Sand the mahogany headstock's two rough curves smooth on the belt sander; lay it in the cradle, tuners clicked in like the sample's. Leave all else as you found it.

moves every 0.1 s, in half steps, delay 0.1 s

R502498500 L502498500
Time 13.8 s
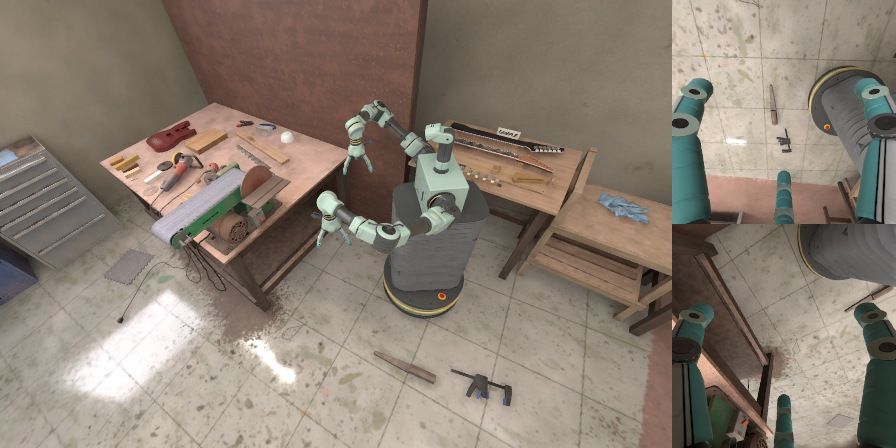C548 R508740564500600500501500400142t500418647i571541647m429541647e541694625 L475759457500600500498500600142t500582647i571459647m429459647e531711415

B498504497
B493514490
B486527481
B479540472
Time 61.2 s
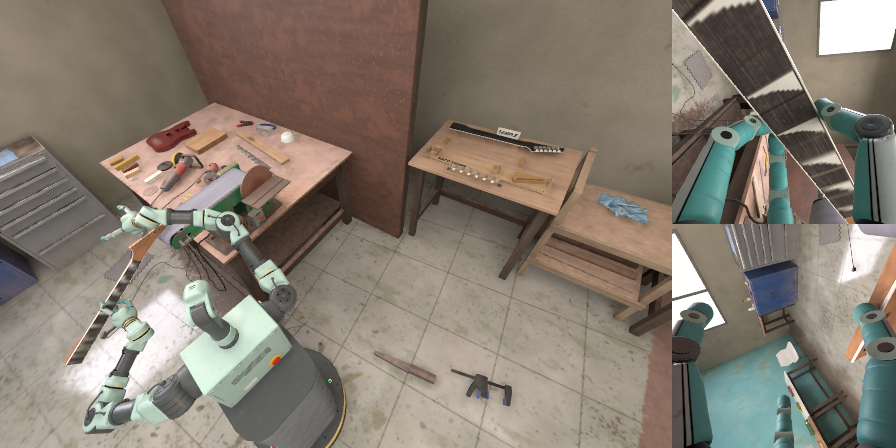C548 R259701442412541523511566426142t500418647i570541647m428541647e377701434 L231766386417500556476410465037t500542649i509484648m490484648e274776284

hold
Ri515512491
R503510503i515512491 L504494501
R505510505 L505494503
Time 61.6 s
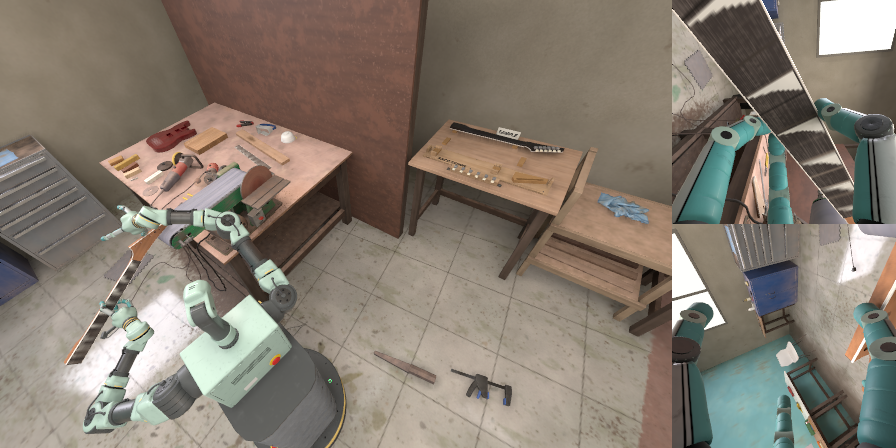C548 R259701442412541523511566426142t500418647i570541647m428541647e377701434 L231766386417500556476410465037t500542649i509484648m490484648e274776284

R506510510 L507494506
R506510510i515513490 L506492508
R506508510i515513489 L506492508
R506508510 L505492505
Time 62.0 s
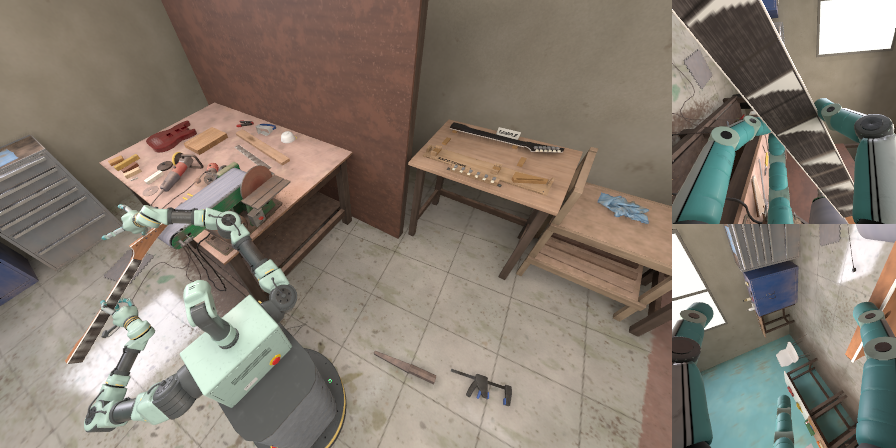C548 R260701443412541523511567426142t500418647i571540648m428541647e378701435 L232765387417500556476410465037t500542649i509484648m490484648e274776285

R506510510 L505492505
R506508510 L507492506
R508508510 L507492506
R508508510 L506494508
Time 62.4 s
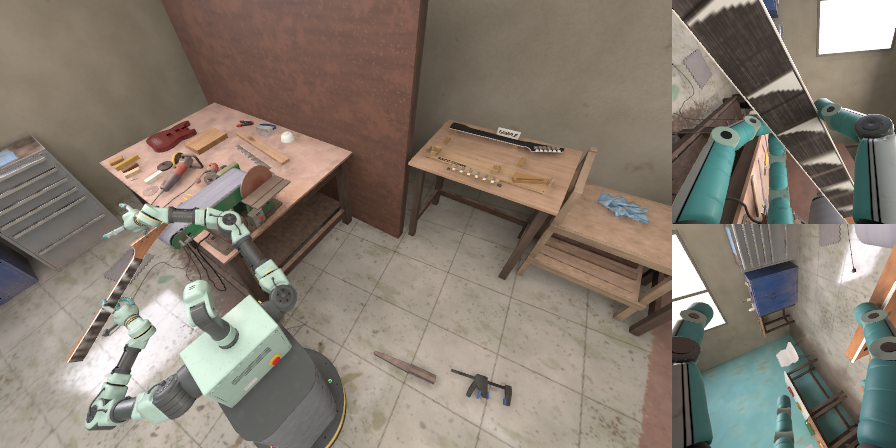C548 R261700444412541523511566426142t500418647i571540647m428541647e378701435 L233765388417500556476410465037t500542649i509484648m490484648e274776286

R508508510i515513490 L506494508
R506508508 L506494508
R506508508i516513489 L507492506
R506508508 L507492506
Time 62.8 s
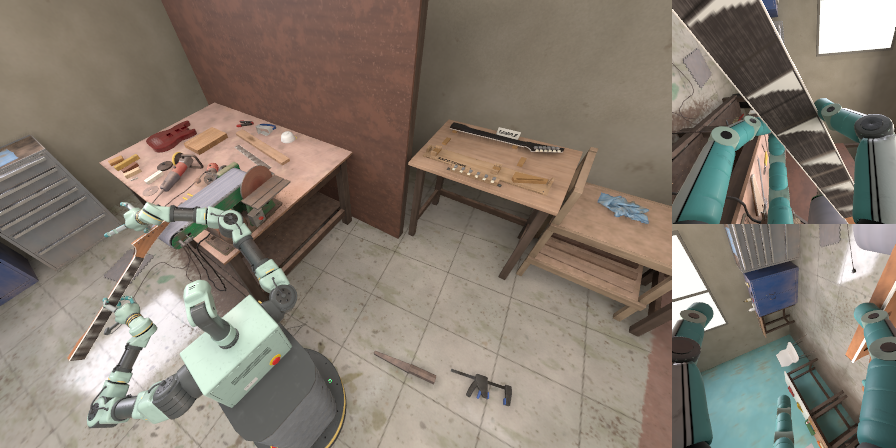C548 R262700446412541523511566426142t500418647i571541646m428541647e379701436 L234765390417500556476410465037t500542649i509484648m490484648e274777288

R506508510 L507492506
R506508510 L507492506
R506510510i515513490 L506492508
R506510510 L504492507
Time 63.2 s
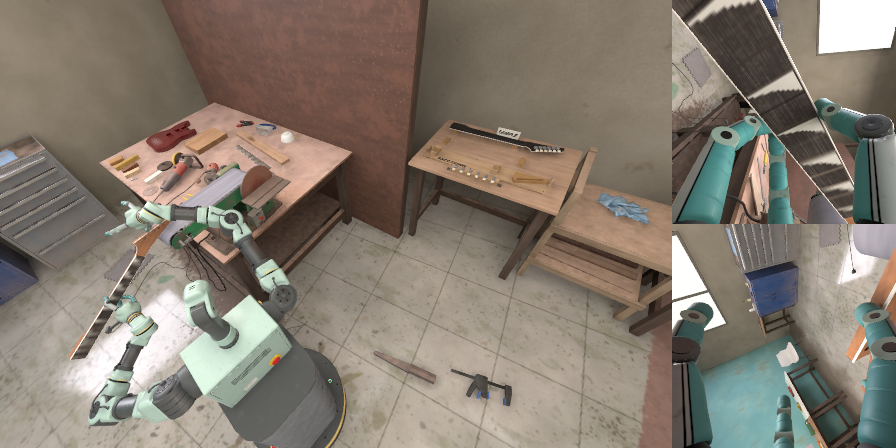C548 R262699447412541523511566426142t500418647i571541646m428541647e380701436 L234764391417500556476410465037t500542649i509484648m490484648e274777289

R506510510 L504492507
R506510510 L505494505
R506508510 L507494506
R506508510 L507494506
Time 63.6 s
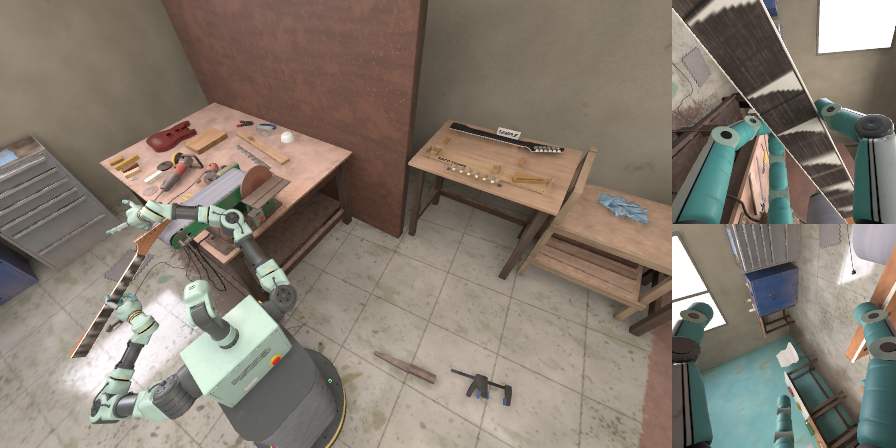C548 R263699448412541523511567426142t500418647i571541647m428541647e381701437 L235764392417500556476410465037t500542649i509484648m490484648e274777291

R506508510 L507492506
R506510510 L506492508
R506510510 L506494508
R506510510 L506494508
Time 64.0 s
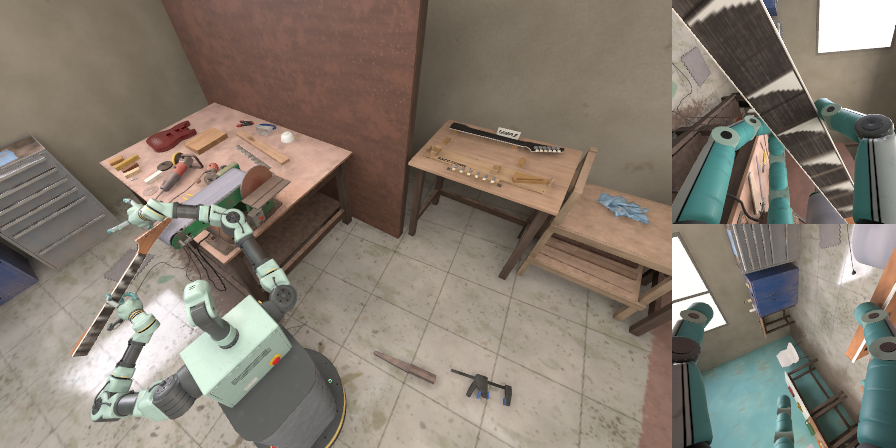C548 R264698449412541523511566426142t500418647i571541647m428541647e381701437 L236763393417500556476410465037t500542649i509484648m490484648e274778292

R506510510i515514490 L507494506
R506510510 L507494506
R506510510i515514489 L507494506
R506510510 L506494508
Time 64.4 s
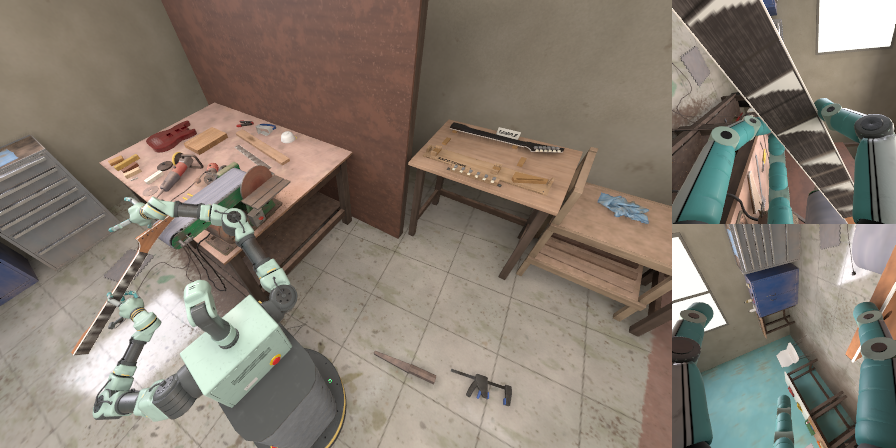C548 R265698451412541523511567426142t500418647i571541648m428541647e382701438 L237762395417500556476410465037t500542649i509484648m490484648e274778294

R504510511i515514487 L504494507
R504512511i515514487 L504494507
R504512511i515514486 L505494505
R506512510i514514486 L505494505
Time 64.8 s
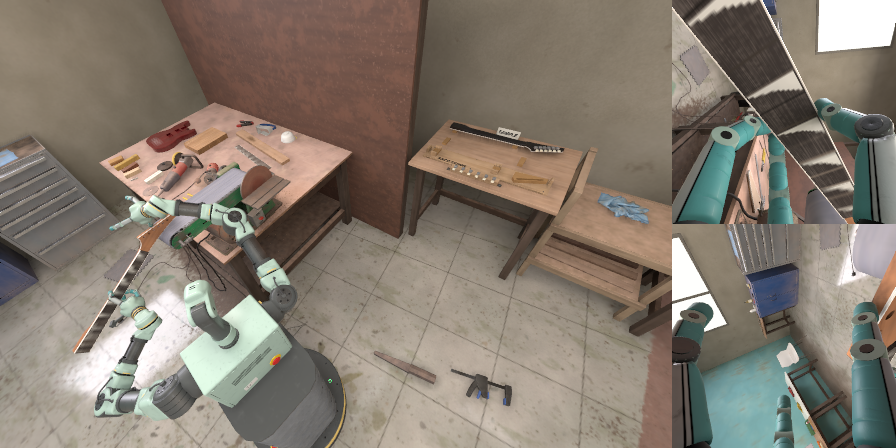C548 R266697452412541524511567426142t500418647i571541648m428541647e383701438 L238762396417500556476410465037t500542649i509484648m490484648e274778296

R506512510i514513485 L505494505
R506510510i514513484 L506494508
R506506508 L506494508
R506504508 L508494508
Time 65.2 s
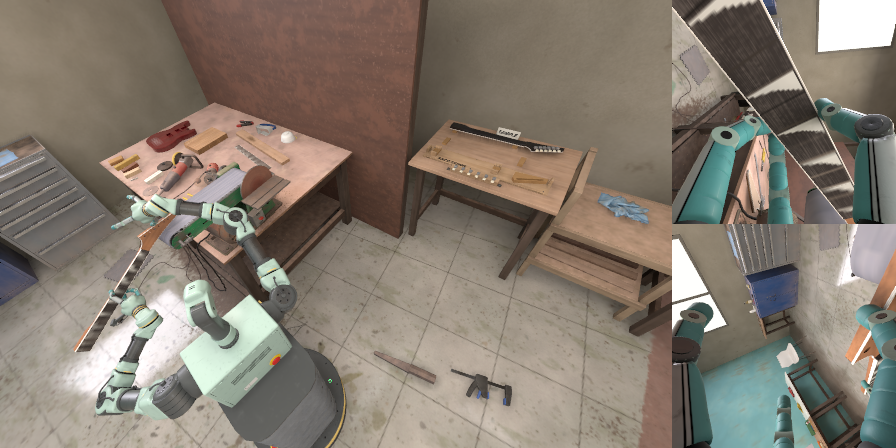C548 R267697453412541523511566426142t500418647i570542643m428541647e383701439 L238762397417500556476410465037t500542649i509484648m490484648e274778297

R506504508i514512492 L507494506
R506506510i514511494 L506494508
R506506510i513510495 L506494508
R506508510i513510495 L506494508
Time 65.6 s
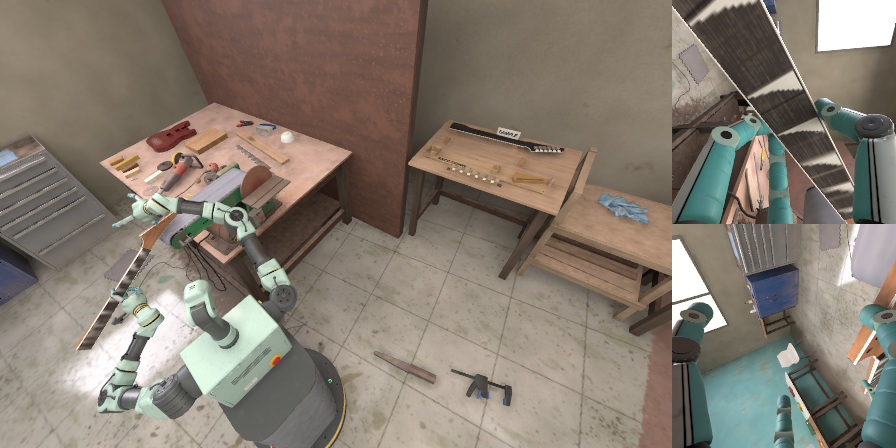C548 R268696455412541523511566426142t500418647i571543643m428541647e384701439 L240761399417500556476410465037t500542649i510484648m490484648e275779299

R506508510 L507494506
R506508510i514511493 L507494506
R504508509i514511493 L506492508
R506508510 L506494508
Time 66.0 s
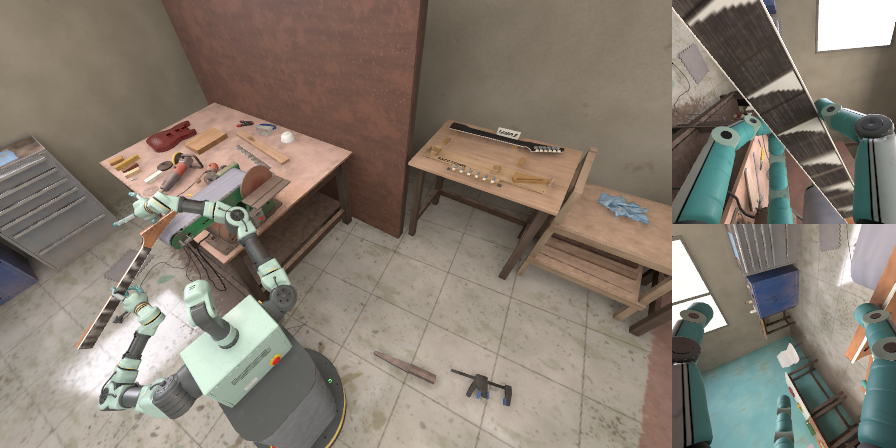C548 R269696456412541523511566426142t500418647i570541647m428541647e385701440 L241760400417500556476410465037t500542649i509484648m490484648e275779301

R506508510 L506494508e497494512
R506508510i514513490 L506494508
R506508510i515513489 L506494508
R506508510 L506494508
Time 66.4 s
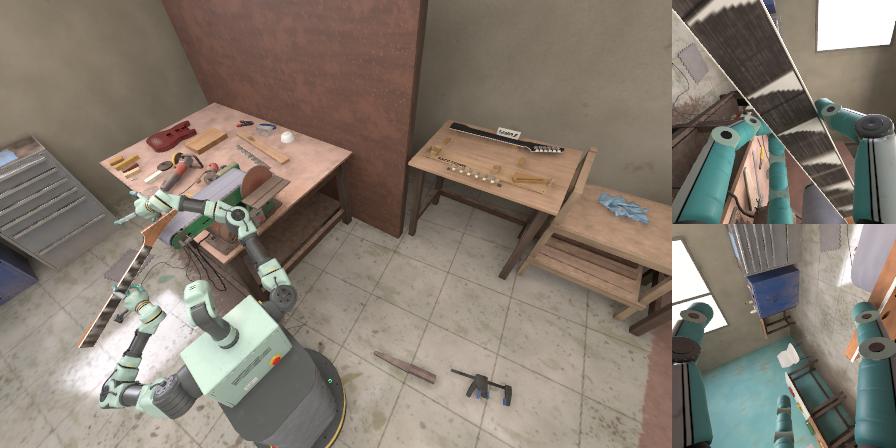C548 R269695457412541523511566426142t500418647i570540648m428541647e385701440 L241760401417500556476410465037t500542649i509484648m490484648e275778302

R506508510i515514488 L506494508
R506508510 L506494508
R506508510 L506494508
R506506510 L506494508
